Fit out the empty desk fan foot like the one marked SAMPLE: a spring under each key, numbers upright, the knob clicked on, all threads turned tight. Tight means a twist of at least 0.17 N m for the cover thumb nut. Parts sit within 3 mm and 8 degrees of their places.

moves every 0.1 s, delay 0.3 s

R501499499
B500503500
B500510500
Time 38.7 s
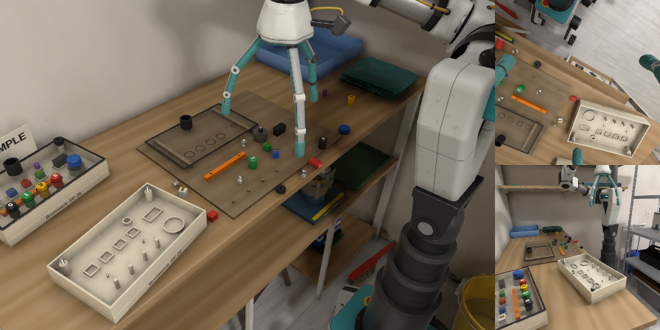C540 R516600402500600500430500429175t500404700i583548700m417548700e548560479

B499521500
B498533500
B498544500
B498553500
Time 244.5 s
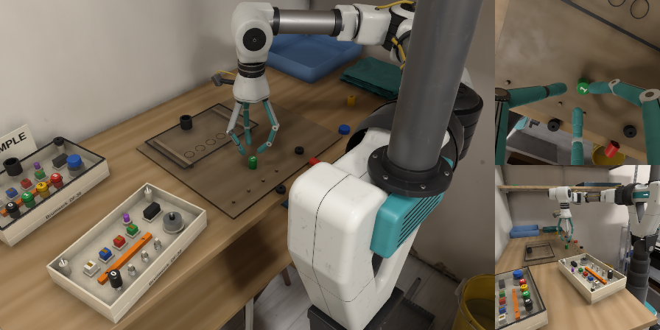C540 R505659458499600500574501567034t500477699i520512700m480512700e592591476

hold
R500505498
R500511497
R500518497
R500520498
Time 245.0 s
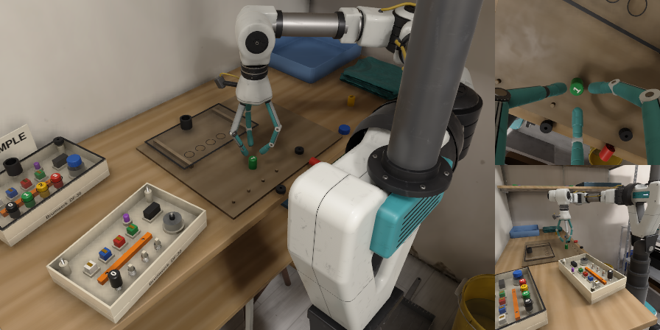C540 R506660459500600500574500567034t500477699i520512700m480512700e593592476

R500519498
R500515498501499500500
R500509498
R500504498
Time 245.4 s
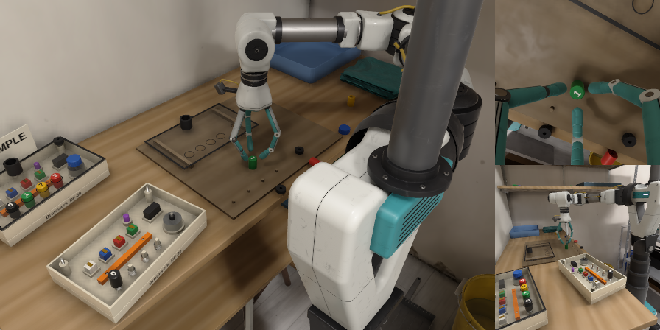C540 R506666459500600500574500567034t500477699i520512700m480512700e593594476

R500501499500500500500
hold
hold
hold
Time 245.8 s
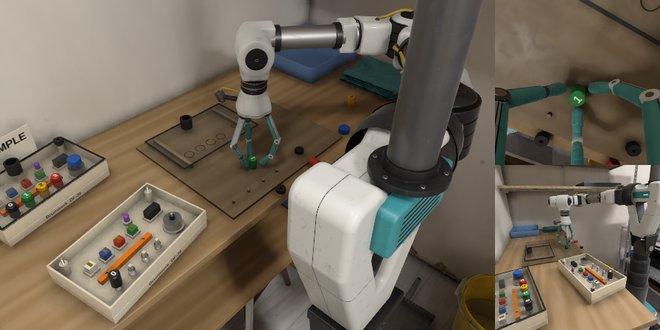C540 R506669459500600500573500568034t500477699i520512700m480512700e593595475

Rt500504500i496497500m505497500
hold
Rt500504500i496497500m505497500
Rt500504500i495498500m505497500
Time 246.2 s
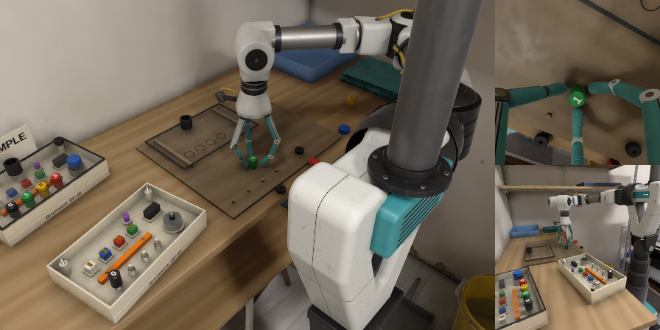C540 R506669459500600500574500568032t500478699i519511700m481511700e593595475

Rt500504500i495498500m505497500
Rt500504500i495498500m505497500
Rt500502499i497498498m504498498
Rt500506498i491495496m509495496
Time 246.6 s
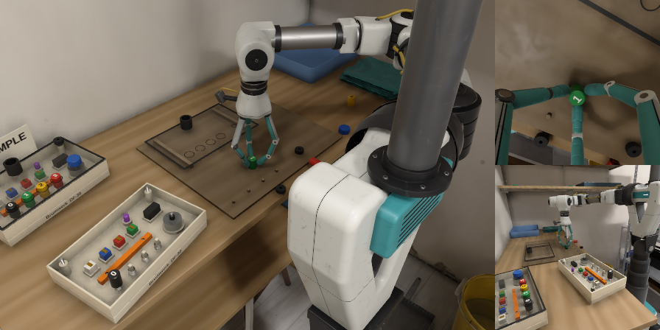C540 R506669459500600500574500568020t500483700i514508700m487508700e593595475

R499494497500501500500i491494496
R498484495500502500500i491495497
R491476486500505500500t500506498
R482475472500509500500e476491504
R472478458500513500500e460492505
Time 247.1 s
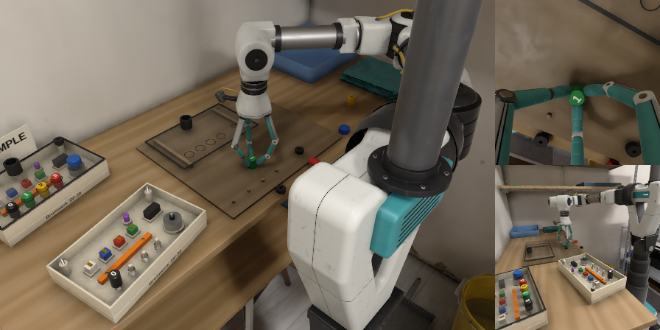C540 R506669459500600500574500567018t500484699i513507699m488507699e593595476

R465481447501517500500e449493505
R462483441500519500500e438495501
R460485438500521500500
R460487438500522500500
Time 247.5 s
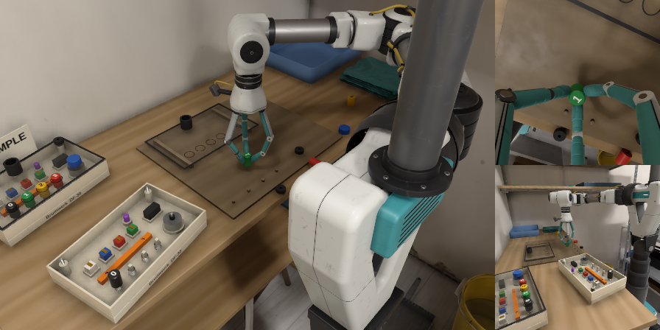C540 R500662451500600500580500560018t500484699i513508699m488507699e582592477

R459489438500523500500
R459489438500524500500
R459490437500524500500
R460491437500525500500
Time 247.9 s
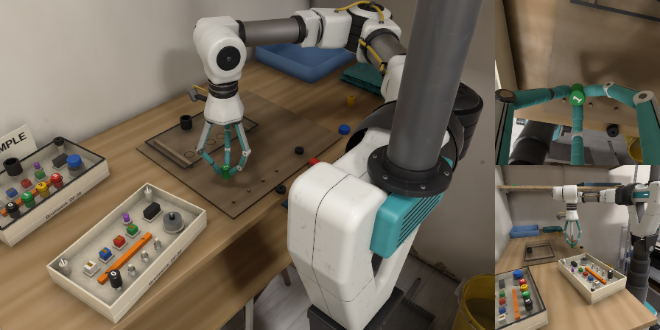C540 R487657432500600500592500540018t500484699i513508699m488507699e559591477

R460492437500525500500e433493472
R460493437500524501500
R459494437500524501500
R459496437500523501500
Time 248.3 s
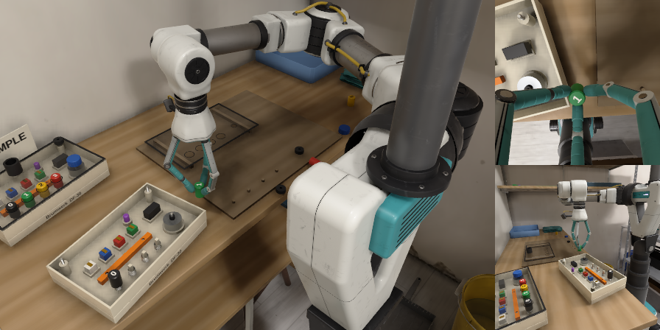C540 R473654413501600500599499514018t500484699i513508699m488507699e535589470

R460497438500522500500
R462499440500520500500
R465501445500519501500
R471506455500516501500
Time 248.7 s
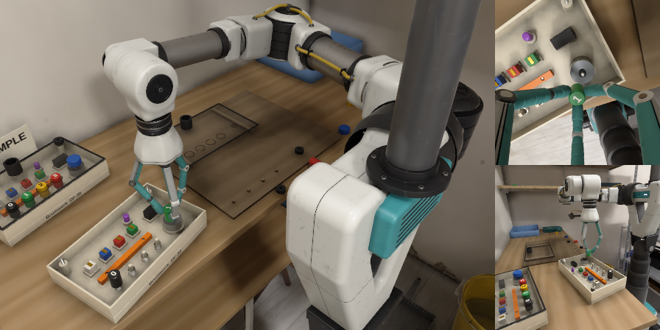C540 R460653393501600500599500488018t500484699i513508699m488507699e515587458

R480512468500513501500
R488514481500508501500
R495510490
R498505496500502501500
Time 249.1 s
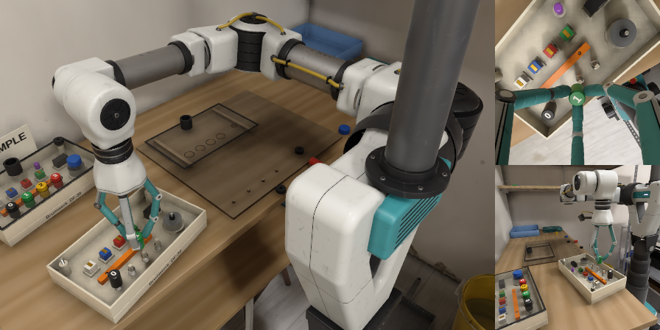C540 R448654377501600500595499468018t500484699i513508699m488507699e502588445

R500501498
hold
hold
R501500499500502500500
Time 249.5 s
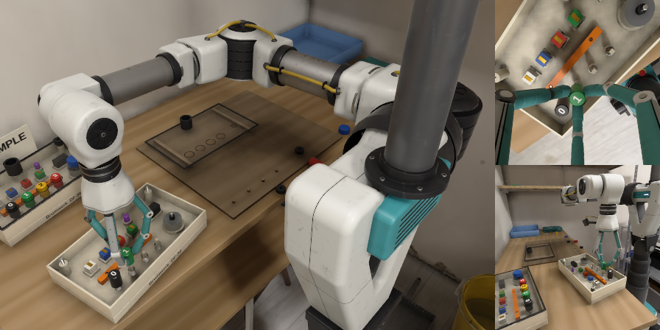C540 R446657374500600500593500463018t500484699i513508699m488507699e500589444

R502501498499503501500
R502502498
R501503498
R501504498
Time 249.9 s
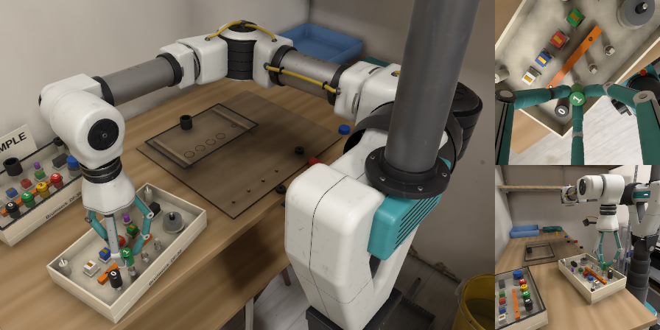C540 R446657373500600500592500462018t500484699i513508699m488507699e500589444

R500506498m508494497
R500506498
R500507499
R500506499
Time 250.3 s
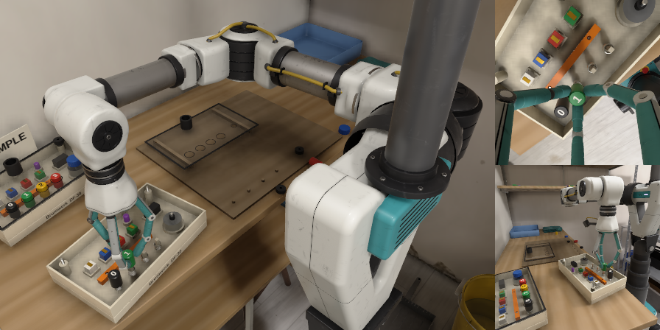C540 R447659373499600499592501460018t500484699i513508699m488507699e501590445

R500506499
R500505498
R500505498
hold
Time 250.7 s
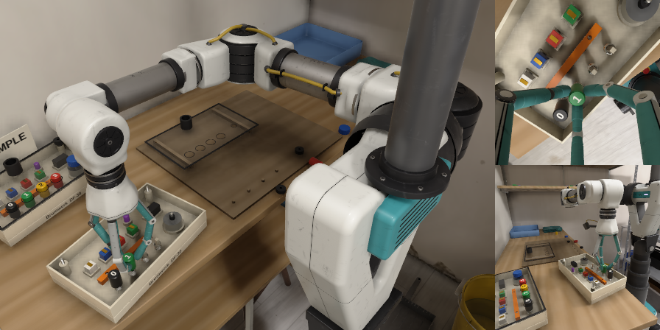C540 R447661373499600499592501460018t500484699i513508699m488507699e501591445

hold
R500500499
hold
hold
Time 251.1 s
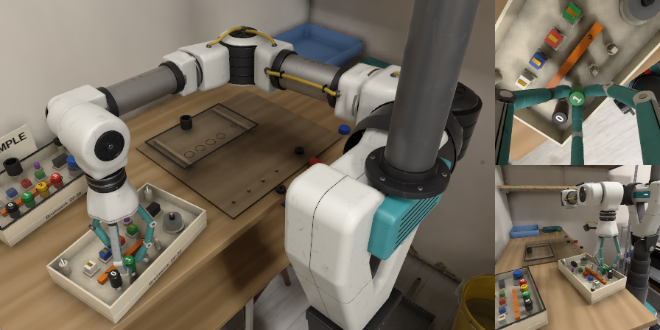C540 R447662373499600499592501460018t500483699i514508699m487507700e501592444

Rt500503499i496497499m504498499
Rt500499500i500500501m500500501
Ri501501500m499500500
Rt500498500i501501500m499501500
Rt500498500i502501499m498501499
Rt500497500i502501500m498501500
Rt500496500i505503500m494504500
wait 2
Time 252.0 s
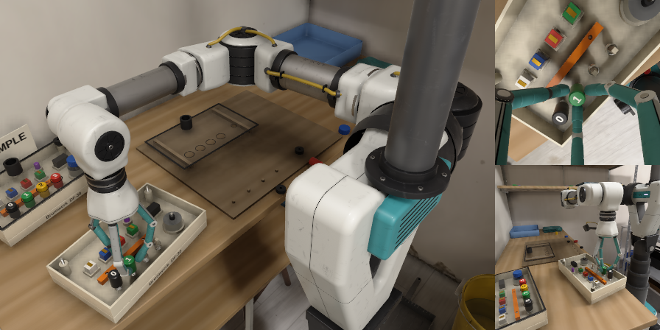C540 R447662373499600499592501460024t500480699i516509699m485508700e501592445

hold
R501494499
R502483500
R509477509501501500500
R520478523501503500500t500499501
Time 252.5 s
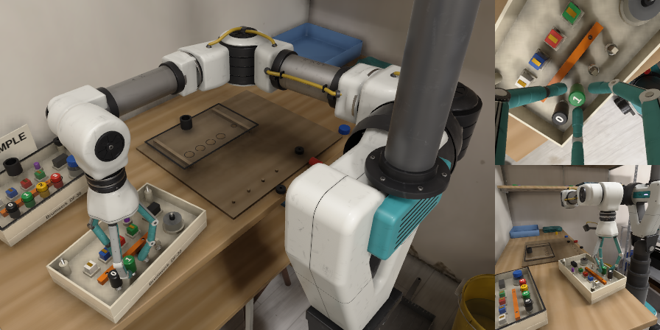C540 R447662373499600499592501460033t500477699i520512700m480512700e501592445

R532484538501504501500
R541489550501505501500
R546492555501506501500
R548494556501506501500
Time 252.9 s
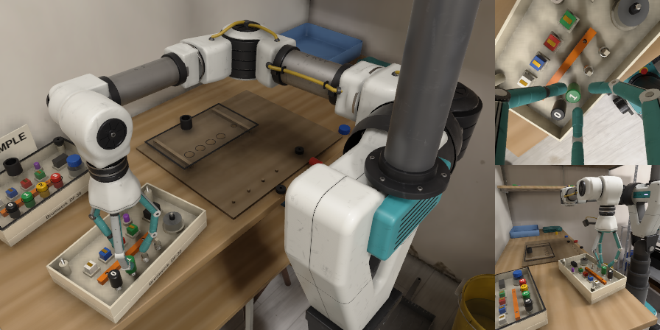C540 R450657377499600500591501459034t500477700i520512700m480512700e506589450

R548496557501506501500
R548497557502506501500
R548498557502507501500
R548498556502507501500
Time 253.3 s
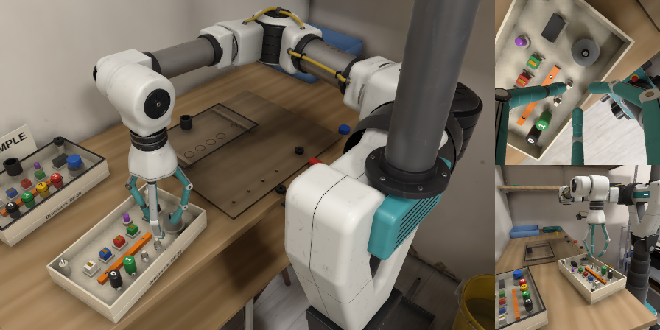C540 R464654395497600501588503453034t500476700i520512700m480512700e525588465

R548498556501508502500
R548498556501508502500
R548498557501508502500e590499514
R548498557502508502500e590498507
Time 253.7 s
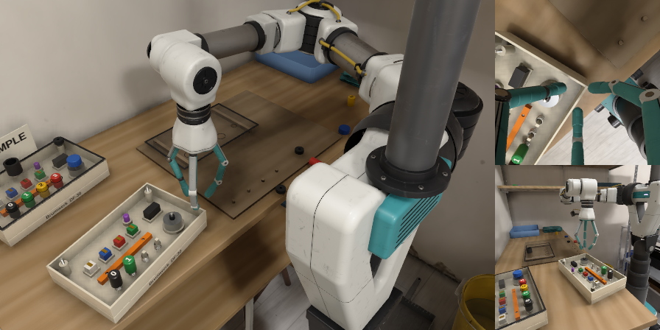C540 R480654413495600503585506447034t500476700i520512700m480512700e549588475

R548499557502508502500e590498500
R548499556502508502500
R548499556501508502500
R547499556501508502500
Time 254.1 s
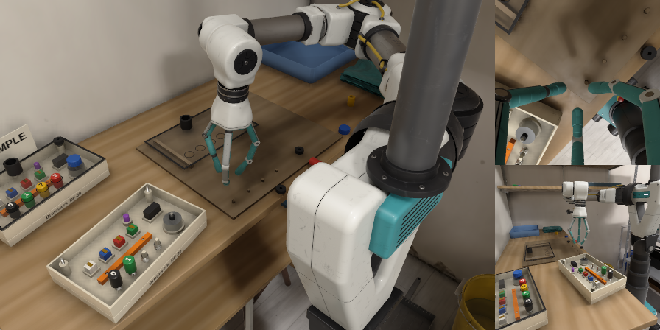C540 R496653432492600504579509440034t500476700i520512700m480512700e578588478

R548500557501509502500
R548500557502509503500
R548500557502509503500
R548500557502508503500
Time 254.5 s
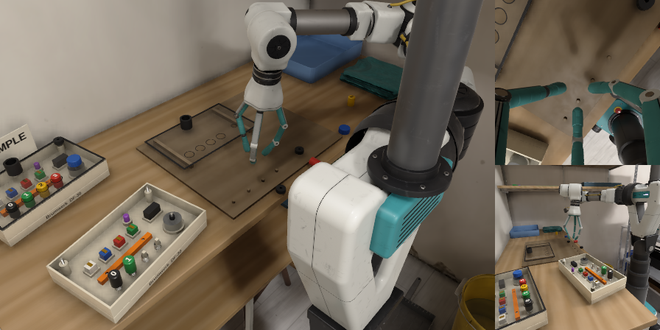C540 R511653450490599506573511433034t500476700i520512700m480512700e605589472

R548500557501508502500
R547501557501508503500
R548501557501509503500
R548501557501508503500
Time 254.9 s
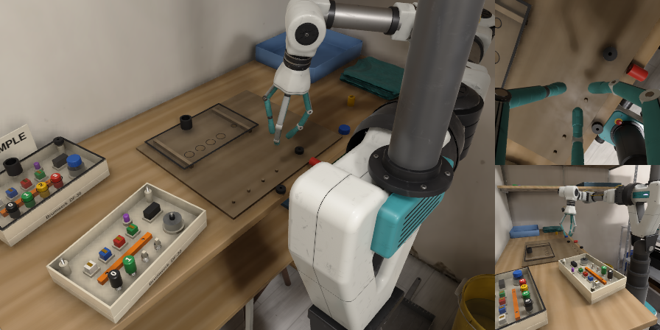C540 R527654469487599508566515427034t500476700i520512700m480512700e626589462

R548501557501508503500
R548501557501508503500
R548502557501508503500e521500481
R548502557502508502500e516502486
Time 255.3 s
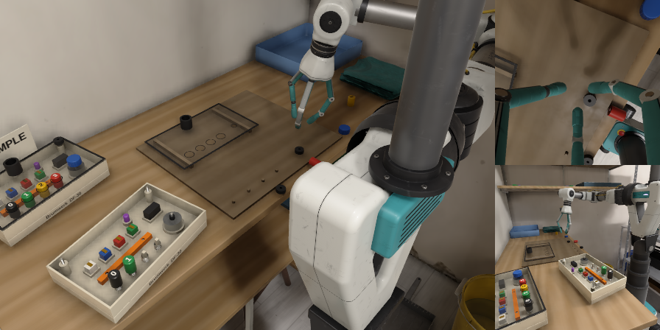C540 R542655487485598510559517421034t500476700i520512700m480512700e639588452

R548503557501507502500
R547503557501507502500
R548504556501507503500
R547504557501507503500
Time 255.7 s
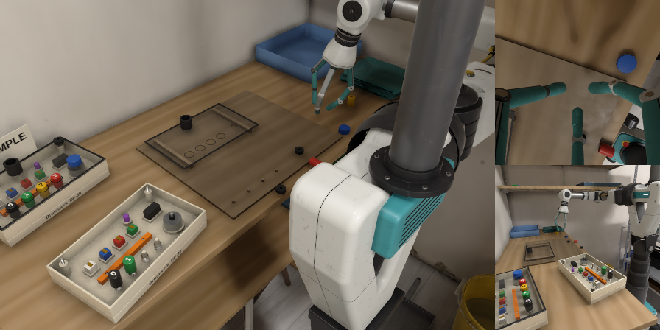C540 R558656506483598512551519416034t500476700i520512700m480512700e644588447

R546505554501506502500
R542506550501505502500
R534508540501505501500
R525511529501504501500
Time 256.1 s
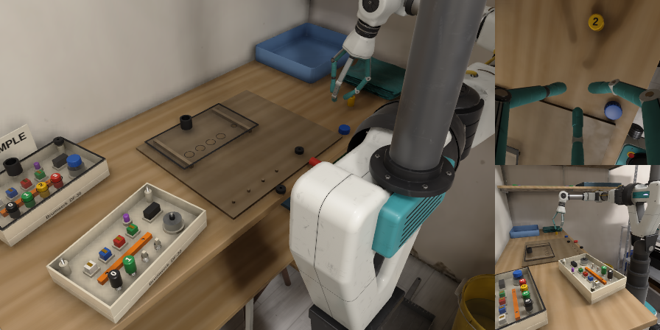C540 R573657524481597513544520413034t500476700i520512700m480512700e645587446

R516511518501503501500
R509507509
hold
hold
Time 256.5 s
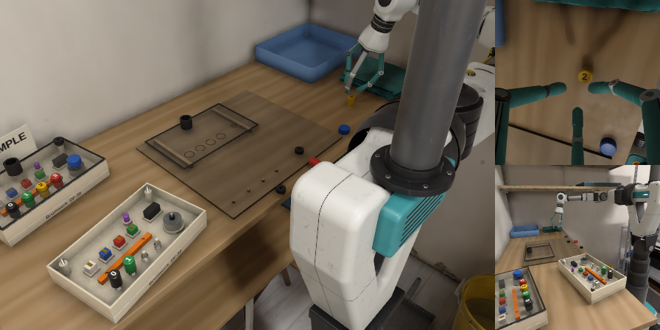C540 R584661537479597514540521411034t500476700i520512700m480512700e643588449

R500499498
hold
R500500498
R499504497
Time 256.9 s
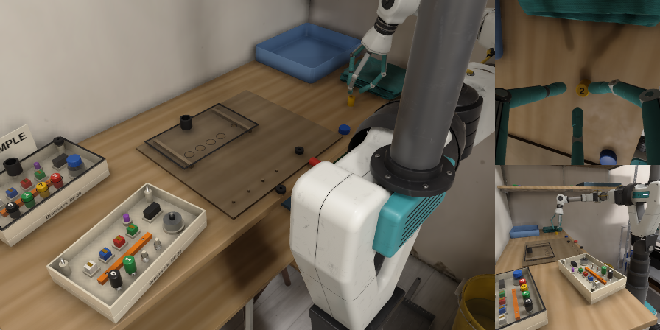C540 R586662539479597515539522410034t500476700i520512700m480512700e643588449

R499510497501501500500
R499516497
R500519498
R500518498
R500515498
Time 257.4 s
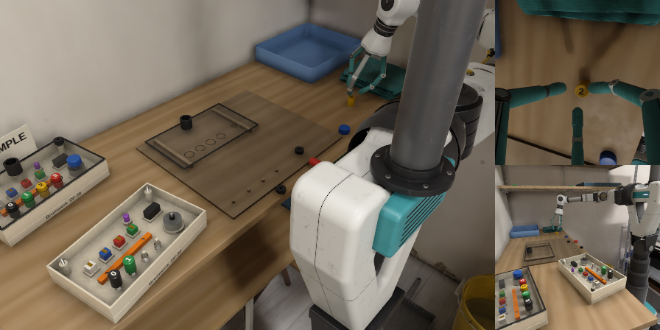C540 R585664539479597515538522410034t500476700i520512700m480512700e643588448

R500509498
hold
hold
hold
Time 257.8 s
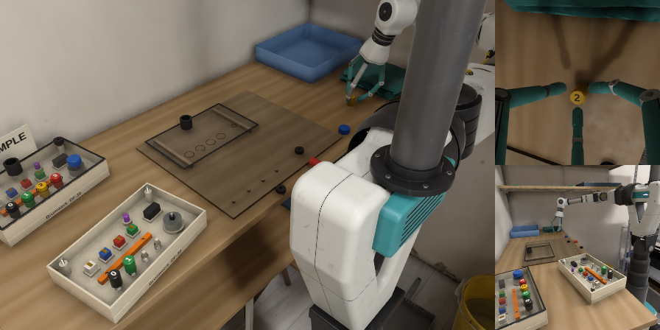C540 R585670539479597515538522410034t500476700i520512700m480512700e643588448

hold
hold
hold
R499497498
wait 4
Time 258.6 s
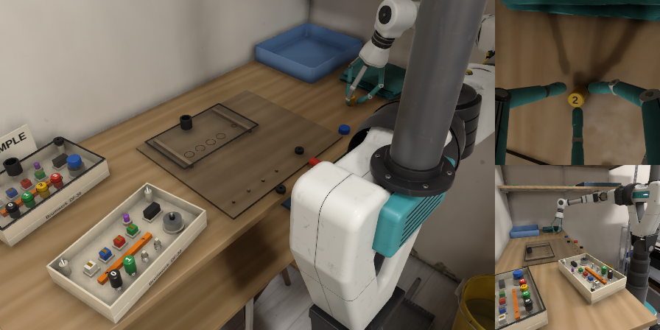C540 R585671539479597516538523410034t500476700i520512700m480512700e643588448

hold
Re497506503
hold
hold
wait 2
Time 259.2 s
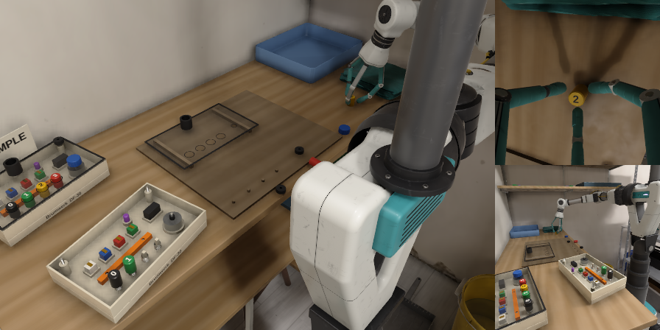C540 R585671539479597516538523410034t500476700i520512700m480512700e643589448

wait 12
R499499498
hold
hold
Re497507503
hold
hold
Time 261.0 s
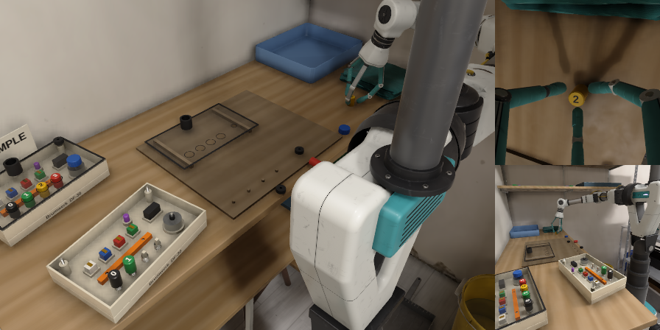C540 R585671539479597516538523410034t500476700i520512700m480512700e643589448

hold
hold
R500498498500499500500t500502500i499500500m501499500
Rt500506500i496497500m505497500
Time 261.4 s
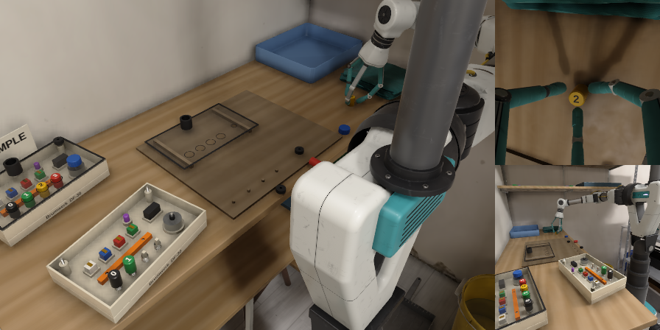C540 R585671539479597515538522410034t500476700i520512700m480512700e643589448

Rt500506500
Rt500506500i496497500m505497500
Rt500506500i495498500m505497500
Rt500506500i495498500m505497500
Rt500502499i498499499m502499499
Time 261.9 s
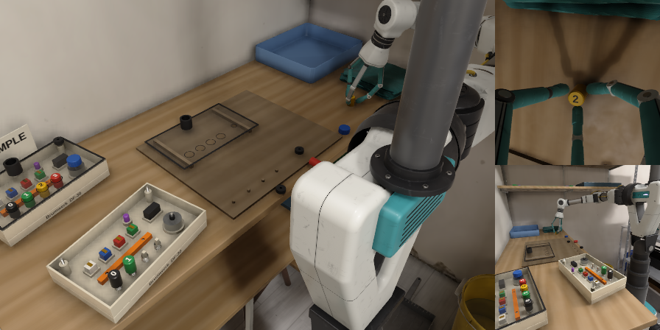C540 R585671539479597515539522411024t500482700i517509700m484509700e643589448

Rt500506497i494496497m507496497
Rt500508497i491494496m510494496
R497494499
R492486499500499500500
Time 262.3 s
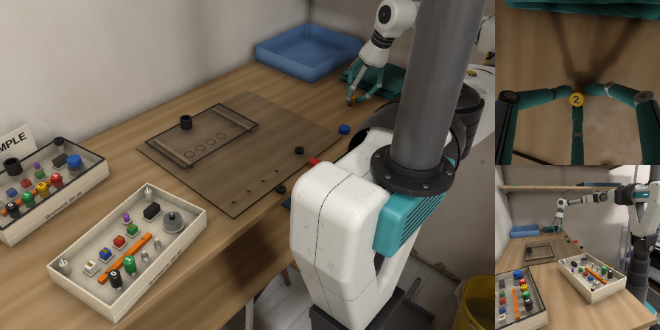C540 R585671538479597515539522411020t500485700i515509700m486508700e643589448

R479483498500497499500i491495497
R462485496500494499500
R446488493500491498500
R435490490500489498500
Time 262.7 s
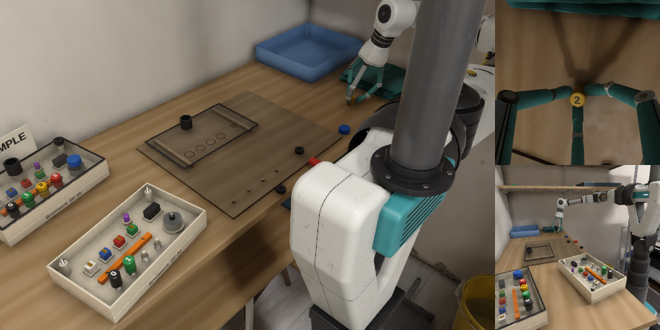C540 R584669539479597515539522411018t500486699i515508699m487508700e642589449

R430490485500488498500
R429489481500488498500
R430488476500487498500
R431488472500486498500
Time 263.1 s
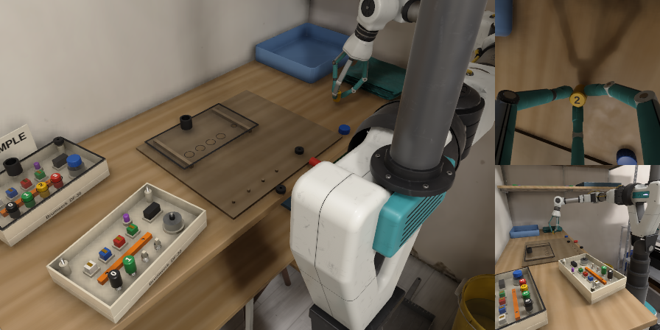C540 R568666537480597513548521415018t500486699i514508699m487508700e634589456

R433488468500486498500
R435488464499485498500e467497519
R437487461499485499500
R440487458499484499500
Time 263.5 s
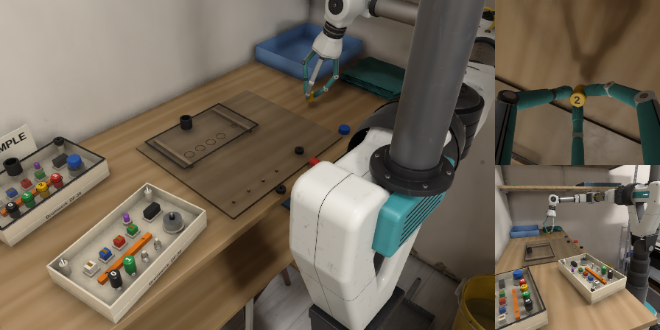C540 R545663530480598510560520423018t500486699i514508699m487508700e624590463

R442487454499483499500
R445488451499483499500
R446488449499483499500
R448488447499483499500
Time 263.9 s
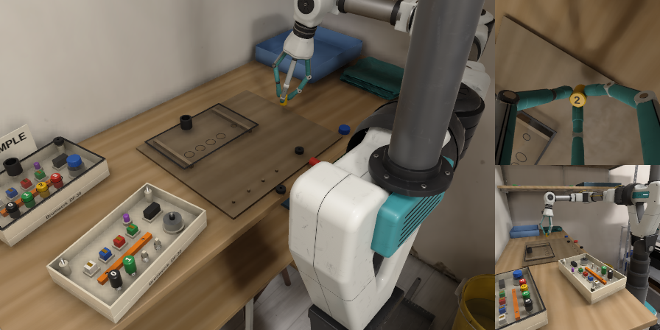C540 R525659519481598506572518434018t500486699i514508699m487508700e614588469

R451488445499483499500e465496511
R452488443499482500500e465496510
R455489441499482500500e467494508
R457489440499482500500t500506498i490495497m510495496
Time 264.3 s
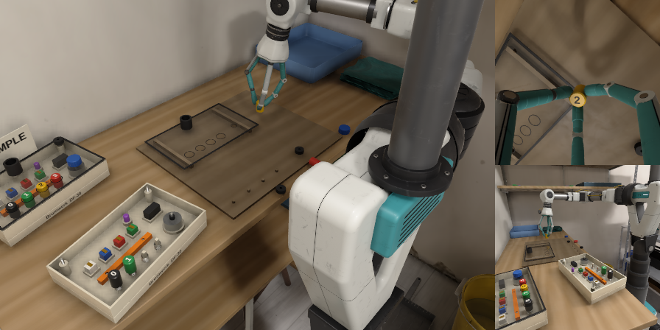C540 R507656503482598501584517448018t500486699i514508699m487508700e603588473

R459490439499482500500
R460490437499482500500
R462491436499482500500
R463491435499483501500
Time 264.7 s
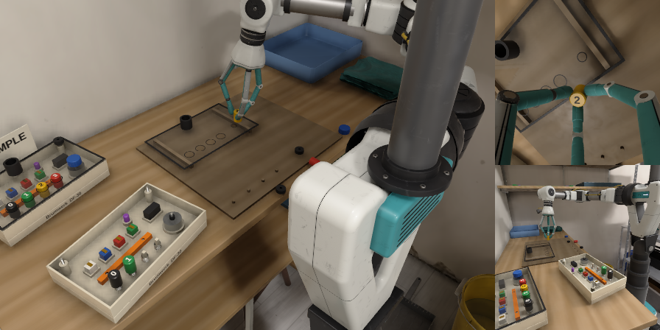C540 R492653485482598497593516466018t500486699i514508699m487508699e592586476

R465492434499483501500
R467493433498483501500e457496500
R469494432498483501500
R470494432498483501500
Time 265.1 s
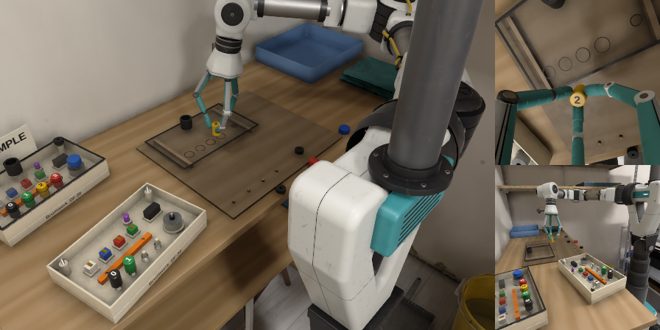C540 R480650465483598493597516484018t500486699i515508699m487508699e578585477

R472495431499483502500
R473496430499484502500
R475498429499484502500
R476499429499485502500
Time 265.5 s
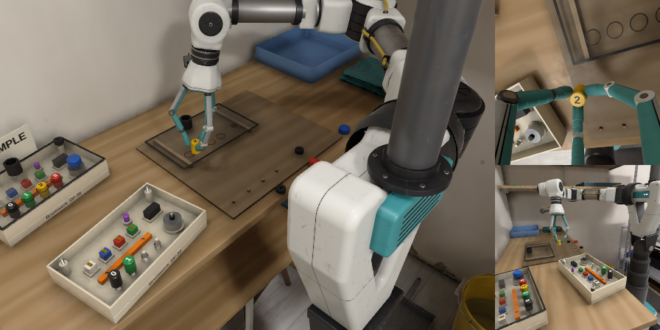C540 R469649444484598488599516502018t500486699i515508699m487508699e563584477

R478501428498485502500e453501487
R480503428498486502500
R482506428498487502500
R484508429499487502500
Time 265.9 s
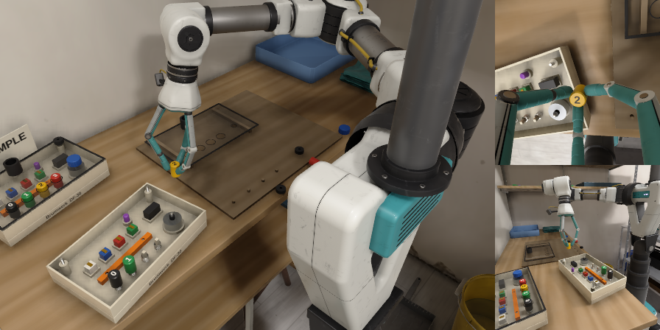C540 R460648421485598485596518520018t500486699i515508699m487508699e547584474

R486511432499488502500i490496497
R489513438499489502500
R493515450499490502500
R496517463499492502500
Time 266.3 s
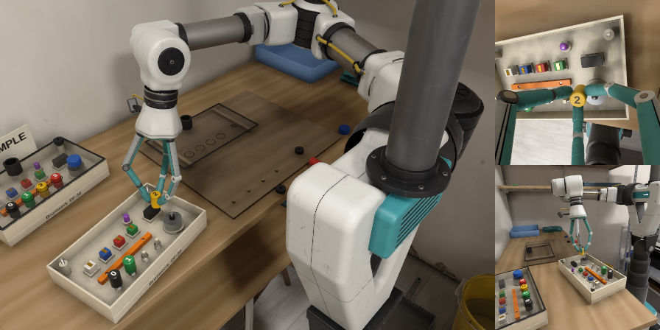C540 R454650399485597481592520533018t500486699i515508699m487508699e531585468

R499514477
R500509488
hold
hold
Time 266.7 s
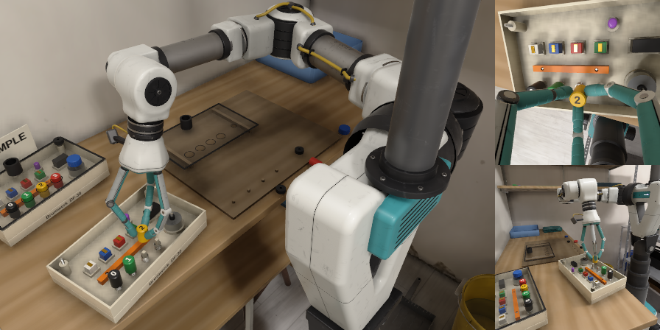C540 R451655383486597479588522543018t500487699i514509699m487508699e522588463

hold
hold
hold
hold
